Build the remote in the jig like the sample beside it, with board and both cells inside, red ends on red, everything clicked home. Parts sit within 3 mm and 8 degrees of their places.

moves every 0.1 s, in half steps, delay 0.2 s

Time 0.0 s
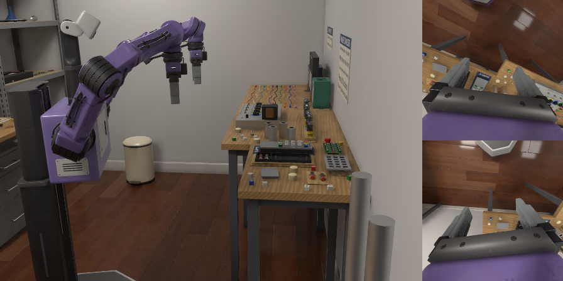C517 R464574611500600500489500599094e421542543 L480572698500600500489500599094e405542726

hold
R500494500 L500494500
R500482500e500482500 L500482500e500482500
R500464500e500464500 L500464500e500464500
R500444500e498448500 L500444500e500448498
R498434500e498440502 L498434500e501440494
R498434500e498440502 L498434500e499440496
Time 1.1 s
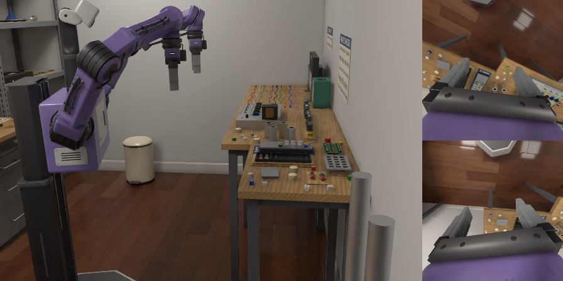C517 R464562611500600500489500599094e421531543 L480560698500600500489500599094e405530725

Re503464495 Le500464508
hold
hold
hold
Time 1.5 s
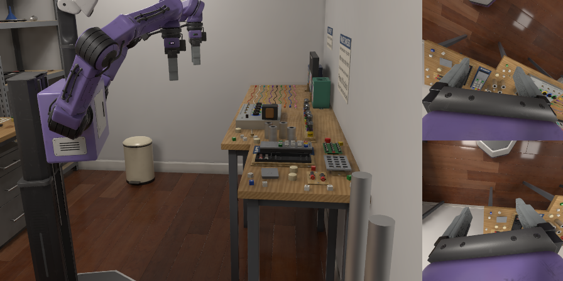C517 R464554611500600500489500599094e421522543 L480552698500600500489500599094e405522726

hold
hold
hold
B506500497
B516500492
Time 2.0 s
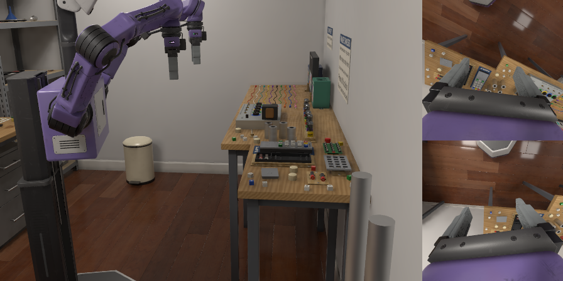C517 R464554611500600500489500599094e421522543 L480552698500600500489500599094e405521726

R504500499 B528500485
B539499478
L510504498 B550499473
R506502497 L507502497 B558498469
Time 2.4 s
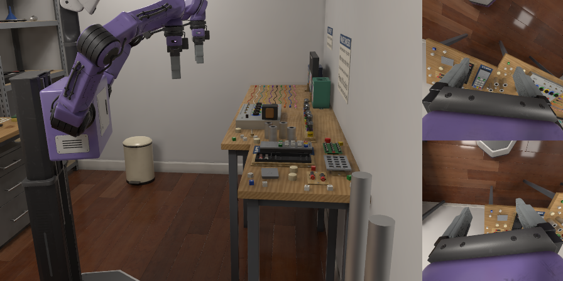C517 R468553610501600500491500600094e425522542 L485551696501600500491500600094e412521726

B564498467
B567498464
B569498465
B569498464
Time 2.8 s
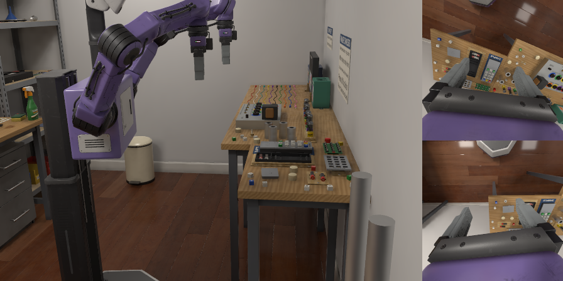C517 R490554602500600500500500600094e440522538 L515552686500600500500500600094e443521722

B567498465
B563498467
B556498470
B547499475
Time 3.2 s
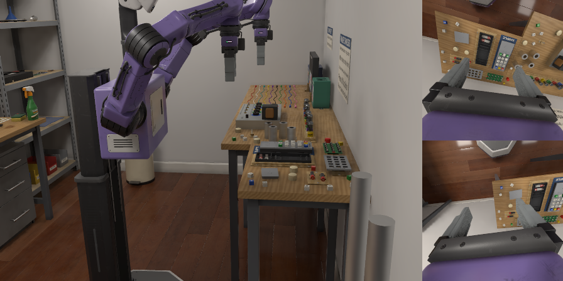C517 R515554590500600500510500600094e458522532 L548552672500600500510500600094e480521715

B537499481
B527499486
L493496503 B515499492
hold
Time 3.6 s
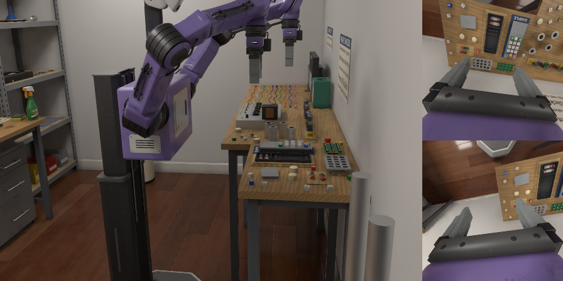C517 R532554580500600500517500598094e471522527 L571552659500600500517500598094e506521707

hold
hold
hold
hold
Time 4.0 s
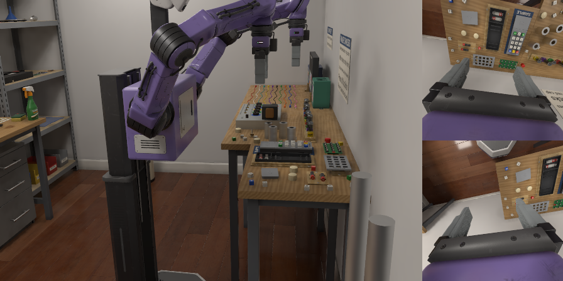C517 R535554578500600500519500598094e473522526 L575552657500600500519500598094e511521706

hold
hold
R498498502
hold
